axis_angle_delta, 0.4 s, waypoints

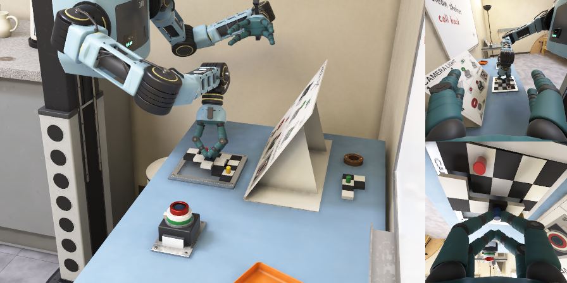R 383 -105 859, 11 -47 -87, 97 23 -1, 6, tips 18 -10 130, 19 13 130, -19 2 129, -19 -8 129. L 394 262 1094, 8 -99 -11, -99 -6 -11, 112, tips 19 66 131, 19 -66 131, -19 -66 131, -19 66 131. Base. Camera 820 -1391 1568, -28 85 -44, 95 32 1

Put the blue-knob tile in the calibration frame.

right position: 0.1 -0.1 -0.1; rotation: 0.13 -0.09 0.99 0.2; gripper: 0.0; thumb: 0.0 1.6 -0.8; index: 0.0 -2.7 -1.4; middle: 0.0 -2.1 -1.4; ring: 0.0 2.3 -1.4
left position: 0.1 0.0 0.0; rotation: 0.60 -0.80 0.05 0.1
